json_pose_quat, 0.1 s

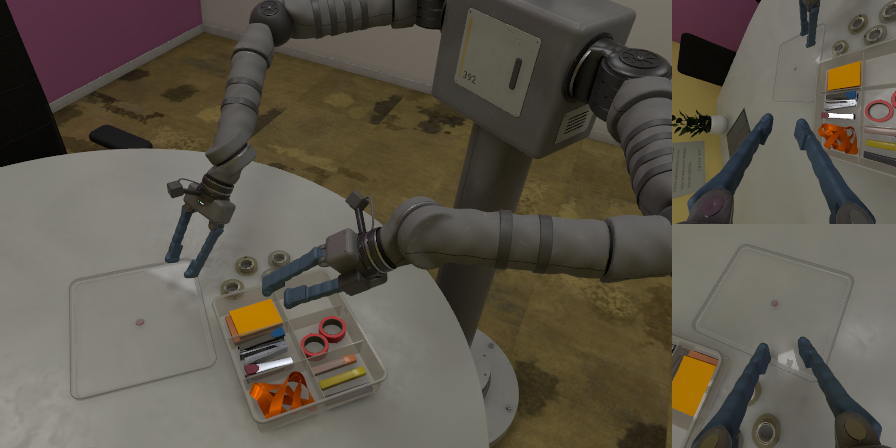R 723 -180 71, 56 10 -82, 24 -97 5, 45. L 684 143 258, 57 -55 -62, -62 21 -76, 35. Camera 1000 661 916, -47 -59 -65, -81 59 5
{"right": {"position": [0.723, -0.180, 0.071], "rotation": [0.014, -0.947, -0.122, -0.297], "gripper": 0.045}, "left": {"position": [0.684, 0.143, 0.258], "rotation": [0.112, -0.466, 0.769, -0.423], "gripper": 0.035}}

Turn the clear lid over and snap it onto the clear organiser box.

{"right": {"position": [0.720, -0.167, 0.079], "rotation": [0.000, -0.942, -0.217, -0.257], "gripper": 0.041}}
